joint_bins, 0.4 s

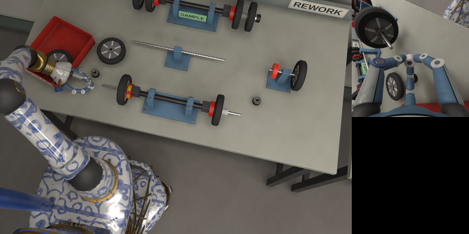R joints -58 38 -22 103 -24 76 -38, 408 118 68, -2 -76 -65, 3 65 -76, 18, tips 0 -18 146, 14 8 146, -15 8 146. Torso joints 440. Base. Camera -40 -314 1293, 30 6 -95, 19 -98 0

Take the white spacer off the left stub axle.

144 96 133 150 151 87 110 5 128 128 128 128 128 128 128 128 128 128 128 128 128
